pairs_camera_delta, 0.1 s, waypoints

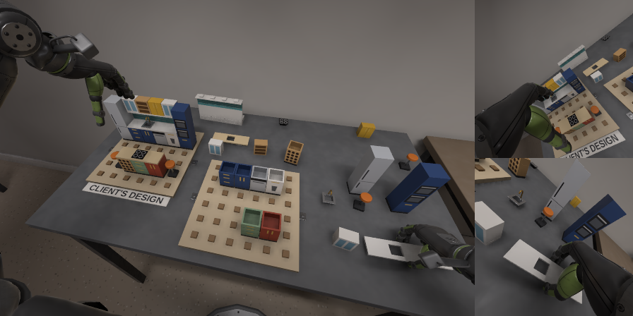R 444 244 538, 0 67 74, 19 -73 66, 44, tips 15 17 124, 24 76 125, 7 76 125, -10 40 61, -21 40 55. L -296 -125 503, 0 69 72, -19 71 -68, 96, tips 15 12 123, 21 -106 124, 4 -106 125, -13 -107 122, -28 -104 102. Base. Head 12 47. Camera 579, 0 -68 -73

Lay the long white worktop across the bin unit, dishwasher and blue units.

R: position x=+0 y=-13 z=-14 rotation rx=+0.1 ry=+0.4 rz=+0.4 grip=-14 thumb thumb_x=+1 thumb_y=+17 thumb_z=-3 index index_x=-1 index_y=-10 index_z=-2 middle middle_x=+0 middle_y=-10 middle_z=-2 ring ring_x=+0 ring_y=+1 ring_z=-3 little little_x=+0 little_y=+1 little_z=-2 | L: position x=+0 y=+0 z=+0 | base forward=+0 left=+0 turn_left=+0.0 | head pan=-0.4 tilt=+0.0
